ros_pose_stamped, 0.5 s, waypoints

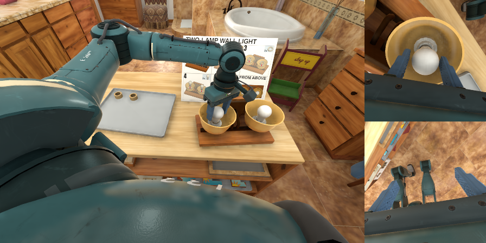R 340 -181 283, 0 0 -100, 0 -100 0, 110. L 463 174 126, 1 0 -100, -92 39 -1, 57. Base. Head 38 49. Camera 91 47 509, 52 40 -75, 61 -79 0
right_pose: {position: {x: 0.3399, y: -0.1808, z: 0.2829}, orientation: {x: -1.000, y: 0.000, z: 0.000, w: 0.000}}
right_gripper: {position: 0.1100}
left_pose: {position: {x: 0.4635, y: 0.1740, z: 0.1262}, orientation: {x: -0.553, y: 0.833, z: -0.001, w: 0.003}}
left_gripper: {position: 0.0573}
base: {forward: 0.0000, left: 0.0000, turn_left: 0.000}
head: {pan: 0.656, tilt: 0.854}

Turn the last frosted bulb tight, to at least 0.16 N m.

right_pose: {position: {x: 0.3399, y: -0.1804, z: 0.2835}, orientation: {x: -1.000, y: 0.000, z: 0.000, w: 0.000}}
left_pose: {position: {x: 0.4635, y: 0.1740, z: 0.1262}, orientation: {x: -0.909, y: 0.416, z: -0.004, w: 0.003}}
base: {forward: -0.0001, left: 0.0001, turn_left: 0.000}
